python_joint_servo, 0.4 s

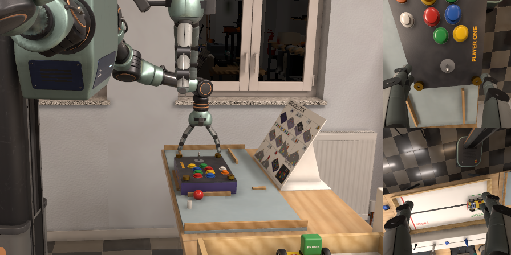R joints 28 98 125 -67 109 127, 330 -398 534, 0 0 -100, 0 100 0, 126, tips 0 -75 146, 12 74 147, -12 74 147. L joints 0 60 59 63 -75 -28, 357 676 115, 0 0 -100, -100 1 0, 126, tips 0 75 146, 12 -74 146, -12 -73 147. Torso joints 906. Base. Camera 357 -1232 649, -2 97 -23, 100 2 2
right.servo_j([0.494, 1.702, 2.187, -1.171, 1.898, 2.220])
right.gripper.move(0.126)
right.move_thumb(0.000, -0.075, 0.146)
right.move_index(0.012, 0.074, 0.147)
right.move_middle(-0.012, 0.074, 0.147)
left.servo_j([0.004, 1.041, 1.031, 1.103, -1.313, -0.487])
left.gripper.move(0.126)
left.move_thumb(0.000, 0.075, 0.146)
left.move_index(0.012, -0.074, 0.146)
left.move_middle(-0.012, -0.073, 0.147)
torso.move(0.906)
base.move(0.000, 0.000, 0.000)

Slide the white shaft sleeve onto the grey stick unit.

right.servo_j([0.497, 1.697, 2.187, -1.173, 1.902, 2.222])
left.servo_j([-0.161, 1.131, 1.243, 1.197, -1.279, -0.382])
left.gripper.move(0.097)
left.move_thumb(0.000, 0.058, 0.146)
left.move_index(0.012, -0.053, 0.146)
left.move_middle(-0.012, -0.053, 0.147)
